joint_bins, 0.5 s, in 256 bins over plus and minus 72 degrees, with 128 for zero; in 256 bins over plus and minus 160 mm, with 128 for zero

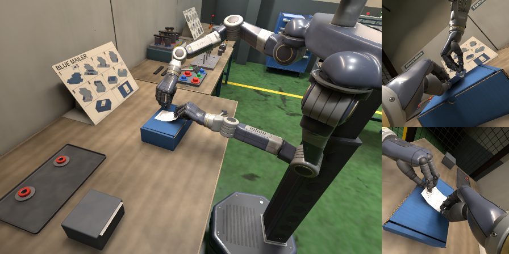R joints 36 93 -114 69 -31 44 107, 563 -108 961, 3 13 -99, 25 96 14, 0, tips 15 41 124, 21 51 126, 4 49 125, -13 51 121, -27 53 109. L joints 55 -21 -78 95 58 8 -81, 507 -48 957, 80 -18 -58, -55 16 -82, 0, tips 18 -39 124, 23 -49 124, 5 -48 123, -10 -43 56, -22 -41 51. Torso joints 621. Base. Camera 379 710 1481, 7 -79 -61, -99 -14 8

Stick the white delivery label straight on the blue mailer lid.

119 122 126 122 127 123 129 0 128 130 127 128 127 128 128 128 128 128 128 128 128 128 128 129 128 128 128 128 128 128 0 128 128 128 128 127 128 128 128 128 128 128 128 128 128 128 128 128 128 128
